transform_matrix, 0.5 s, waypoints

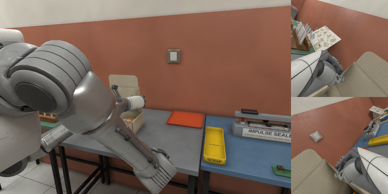R 701 -119 982, 85 45 -26, 47 -88 3, 4, tips 17 41 135, 27 62 137, 7 60 136, -11 60 131. L 697 72 982, 87 -41 -26, -44 -90 -3, 5, tips 17 -40 134, 25 -61 137, 7 -61 138, -11 -58 131. Base. Camera -153 -503 1265, 90 35 -28, 35 -94 -2
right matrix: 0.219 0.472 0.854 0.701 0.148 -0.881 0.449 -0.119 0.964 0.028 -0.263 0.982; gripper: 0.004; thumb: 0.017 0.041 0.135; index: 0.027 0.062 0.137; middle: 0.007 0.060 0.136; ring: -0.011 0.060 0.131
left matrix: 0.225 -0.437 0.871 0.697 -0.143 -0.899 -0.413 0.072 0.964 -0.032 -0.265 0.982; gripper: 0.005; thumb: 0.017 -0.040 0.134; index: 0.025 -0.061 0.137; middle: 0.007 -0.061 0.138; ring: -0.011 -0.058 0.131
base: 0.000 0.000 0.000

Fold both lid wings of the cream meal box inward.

right matrix: 0.088 0.517 0.851 0.669 0.159 -0.851 0.501 -0.117 0.983 0.091 -0.157 0.940; gripper: 0.000; thumb: 0.018 0.055 0.130; index: 0.023 0.047 0.132; middle: 0.006 0.055 0.133; ring: -0.011 0.059 0.130
left matrix: 0.095 -0.482 0.871 0.665 -0.161 -0.871 -0.464 0.071 0.982 -0.096 -0.161 0.939; gripper: 0.000; thumb: 0.018 -0.054 0.130; index: 0.024 -0.051 0.133; middle: 0.006 -0.052 0.133; ring: -0.011 -0.059 0.131
